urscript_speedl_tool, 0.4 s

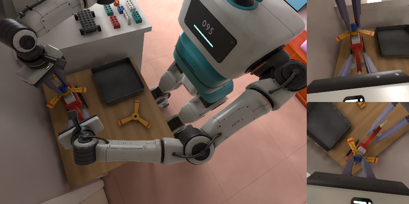R -287 572 290, 0 100 0, -44 0 -90, 30. L -225 631 197, -39 71 59, 83 0 56, 42. Base. Camera 721, 12 91 40, 99 -13 0

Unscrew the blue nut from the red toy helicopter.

speedl(in_tool([0.000, 0.000, 0.000, 0.00, 0.00, 0.00]), a=5) # right
rq_move(255) # right
speedl(in_tool([-0.006, -0.001, 0.065, 0.00, 0.00, 0.00]), a=5) # left
rq_move(172) # left
set_base([0.000, 0.000, 0.000])
